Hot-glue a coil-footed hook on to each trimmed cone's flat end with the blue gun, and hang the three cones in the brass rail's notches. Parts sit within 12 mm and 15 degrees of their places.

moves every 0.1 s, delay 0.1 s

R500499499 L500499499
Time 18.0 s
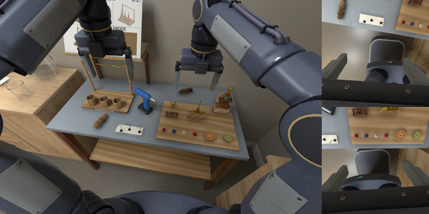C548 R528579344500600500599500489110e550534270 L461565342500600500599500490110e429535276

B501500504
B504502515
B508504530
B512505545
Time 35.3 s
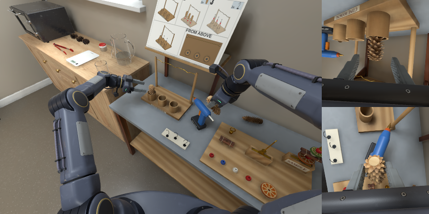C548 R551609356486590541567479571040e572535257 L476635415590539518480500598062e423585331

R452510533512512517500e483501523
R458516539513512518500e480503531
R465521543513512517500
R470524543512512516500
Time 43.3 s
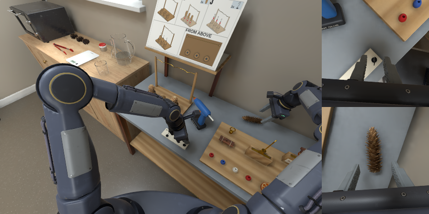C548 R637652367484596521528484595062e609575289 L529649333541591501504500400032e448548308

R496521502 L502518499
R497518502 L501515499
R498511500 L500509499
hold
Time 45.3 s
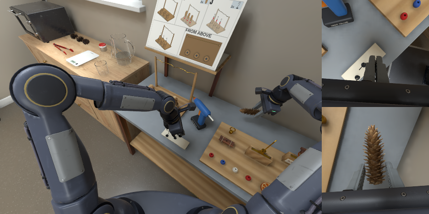C548 R622642368493598521523482596040e602563286 L521639337541591502505501400002e441545303

R448469494500497491500 L446487519
R448468494500497491500 L446487519
R448468495500496490500 L446487519
R448469496500496490500 L446487519
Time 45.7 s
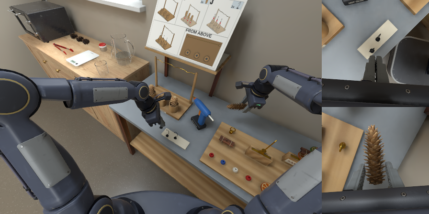C548 R600629366505598521516479596040e590549280 L498634346541591502505500400002e426544297

R449470496501496490500 L448487518
R447472498502494490500 L447487519
R446475500502492489500 L447488518
R444477504502490488500 L446487519
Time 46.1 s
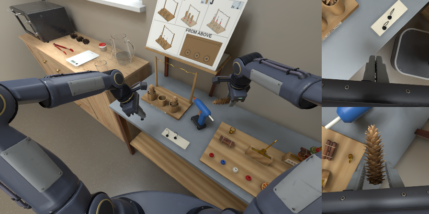C548 R578617366519595523505475597040e581543277 L476628354541591502505500400002e418544290

R444480506503489487500 L448487518
R443483509505487486500 L452489517
R442485511505485485500 L459491514
R443488514505483485500 L472493510
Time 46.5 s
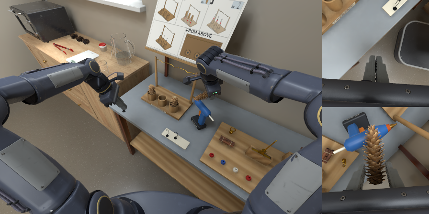C548 R554609369533589533482472594040e571541281 L455623362541591502505500400002e414545288

R442491517506481484500 L480494507
R445495519507481483500 L491497503
R444499523508480482500
R449506527509481480500
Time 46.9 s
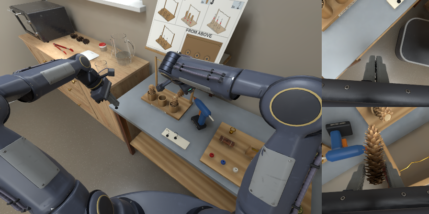C548 R529606378542576550450473582040e557543290 L448621365541591502505500400002e412547289

R455512532510481479500
R463521537510482478500
R473527539510484478500e462530527
R480530538510486479500e467532525
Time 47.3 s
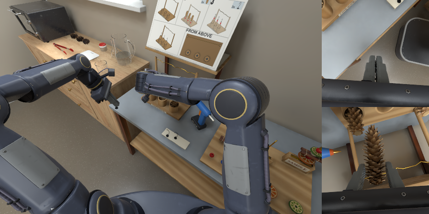C548 R511612393547553570424485563040e538551300 L448622365541591502505500400002e412547289

R485529535510488481500
R491521525507491487500
R495514516505494491500
R499505507
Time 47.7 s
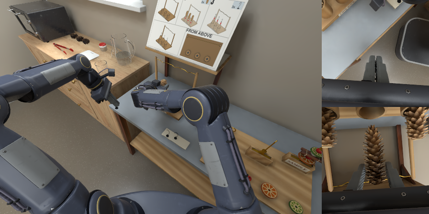C548 R504623406546533583413499549040e526563309 L448622365541591502505500400002e412547289

R501502502
R502499500500500500500
R502500499
hold
hold
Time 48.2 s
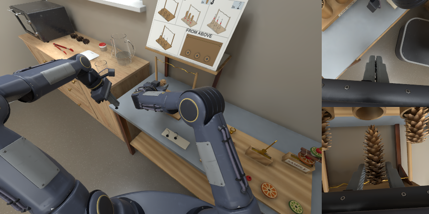C548 R504624408545531584412500547040e524566310 L448622365541591502505500400002e412547289

R502499499 L502499499
R503499499
L502499499
hold
hold
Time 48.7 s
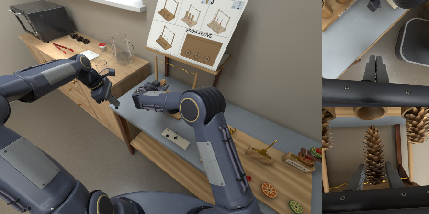C548 R505625408545531584412500548040e524565310 L448622365541591502505500400002e412547289

R501511498
R500522497
R499529496 L501499499
R499528496
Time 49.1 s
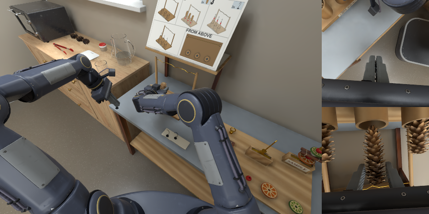C548 R505631407545531584412500548040e523567311 L448622365541591502505500400002e412547289

R500524496
R500518497500500500523
R500510498
hold
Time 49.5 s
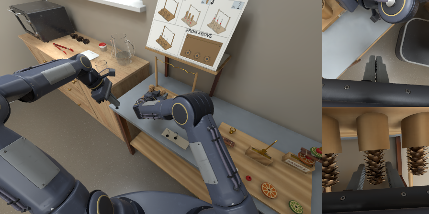C548 R504640406545531584412500548040e520572313 L448622365541591502505500400002e412547289

hold
hold
hold
hold
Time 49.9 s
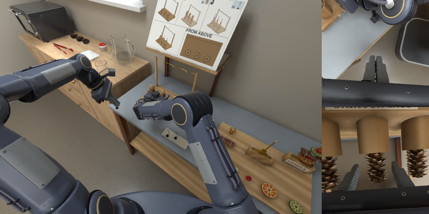C548 R504641406545531584412500548063e520573313 L448622365541591502505500400002e412547289

hold
hold
R495493487
R489487474500500501511e500486490
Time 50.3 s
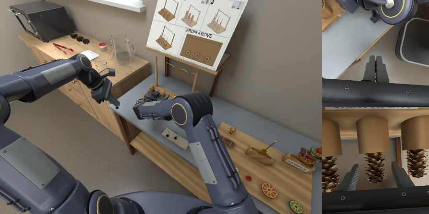C548 R504641406546531584412500548063e520573313 L448622365541591502505500400002e412547289

R492481465498501503500e507476486
R503478462494502506500
R518475462490503511500
R532474461486505515500
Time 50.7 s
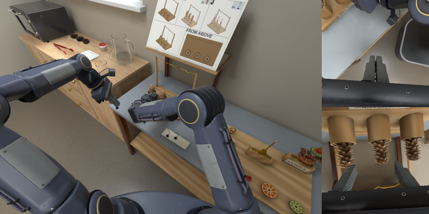C548 R502633391544538581413497549074e523563307 L448622365541591502505500400002e412547289

R539475462484505516500
R540474462484505517500
R541475463483505518500
R542476466482505518500
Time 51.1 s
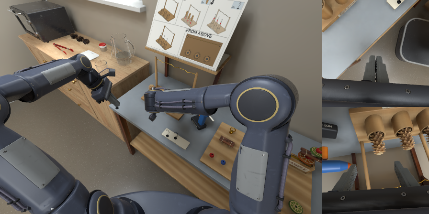C548 R517622375536565567418488556074e546546295 L448622365541591502505500400002e412547289

R545478469481506519500
R549480472480507521500
R550484479480506521500
R552487485480506522500
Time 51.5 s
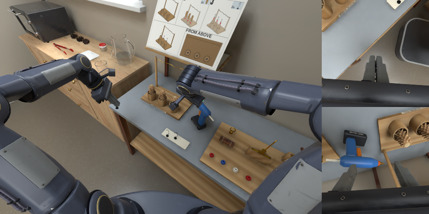C548 R536613362519588544428482567074e568539278 L448622365541591502505500400002e412547290

R551493492480506522500
R547499497480506522500
R541508501480506522500
R534518504481506522500
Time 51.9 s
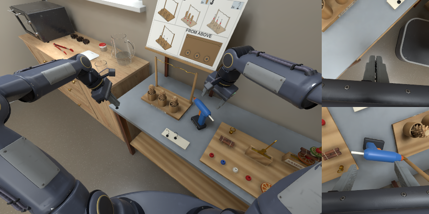C548 R556611359490598516441482578074e580541273 L448622365541591502505500400002e412547290

R527528508480506522500
R519536511480506521500
R511544514481506521500
R507549516482506520500
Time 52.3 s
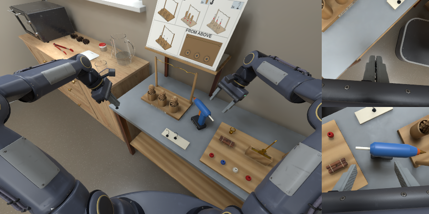C548 R567624363459591490453488588074e589554289 L448622365541591502505500400002e412547289

R505546516484505518500
R503540514486504516500
R502529510490503512500
R501519506493502507500
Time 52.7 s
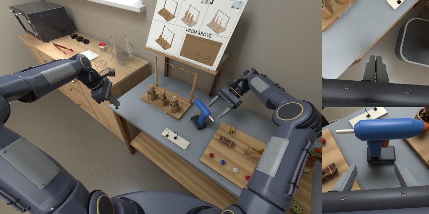C548 R569643369436572475461498592074e595579307 L448622365541591502505500400002e412547289

R500509502497502503500
R499503500499501501500
hold
hold
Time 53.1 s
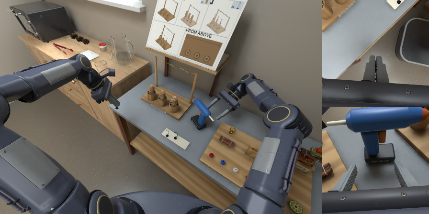C548 R569647371432568473463500593074e595588312 L448622365541591502505500400002e412547289

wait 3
R499499500
hold
R499499499
hold
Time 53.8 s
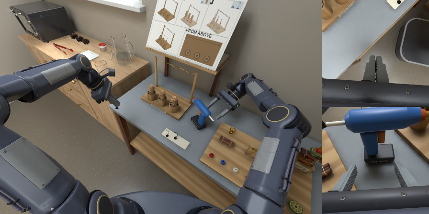C548 R569647371432568473463500593074e595588312 L448622365541591502505500400002e412547289

hold
R490499495
R480499490
R475499488
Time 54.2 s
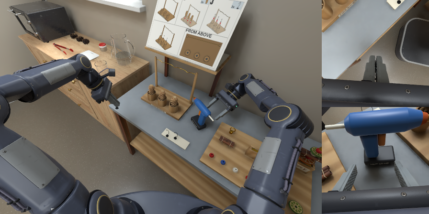C548 R566647370432568473463500593074e595587311 L448622365541591502505500400002e412547289

R475500489
R475500489
R476499489
R481497491
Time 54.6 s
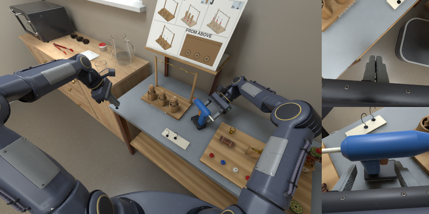C548 R555647365432568473463500593074e595580308 L448622365541591502505500400002e412547289

R488495494
hold
hold
R500499499
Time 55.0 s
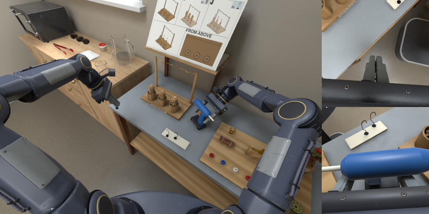C548 R550646364432568473463500593074e594576307 L448622365541591502505500400002e412547289

R500499499500500500472
hold
hold
hold
hold
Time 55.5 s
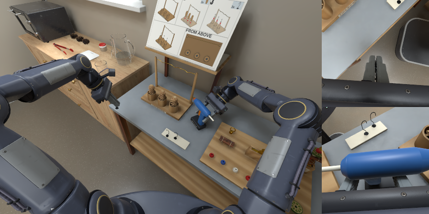C548 R550646364432568473463500593050e594576307 L448622365541591502505500400002e412547289

hold
hold
hold
R499488499500501500500
R497475498499502500500
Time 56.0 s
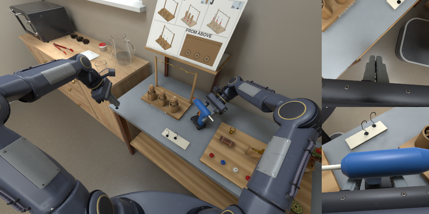C548 R550646364432568473463500593047e594576307 L448622365541591502505500400002e412547289

R486468493497505499500
R475469487494509499500
R464471481490513498500
R459474479488516498500
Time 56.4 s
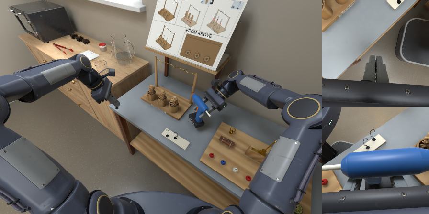C548 R543633360430567475473507596047e592569302 L448622365541591502505500400002e412547289

R456477482488517498500
R454478486487517499500
R451480491487517500500
R448482496486518501500
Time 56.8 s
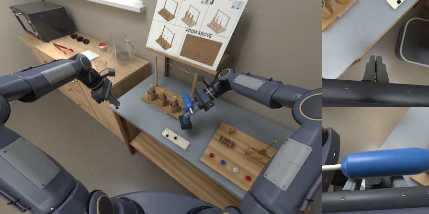C548 R523624354426565481498526596047e587557295 L448622365541591502505500400002e412547289

R449486504487518501500
R451488511487517502500
R452491518488516503500
R456494523490514503500
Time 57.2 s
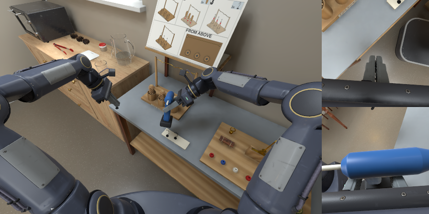C548 R501618357421560488521545587047e579554297 L448622365541591502505500400002e412547289

R459497528491513503500
R463498531492512504500
R466500532493511504500
R468501533494511503500
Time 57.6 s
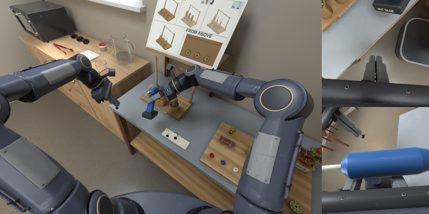C548 R484618369417555495534558574047e570559306 L448622365541591502505500400002e412547289

R470501534495510503500
R470501534495509504500
R471502534495509504500
R473502532495509503500
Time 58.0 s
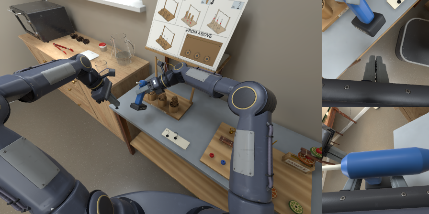C548 R471619384414551502540566563047e559567315 L448622365541591502505500400002e412547289

R480501525496507502500
R487500517497505502500
R494499509
hold
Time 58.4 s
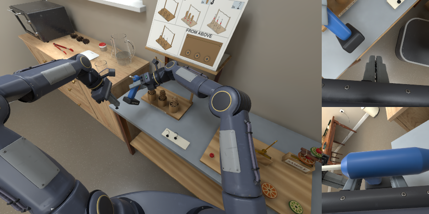C548 R463619394413549507544571555047e550575320 L448622365541591502505500400002e412546289

hold
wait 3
R502499499
hold
R502498499
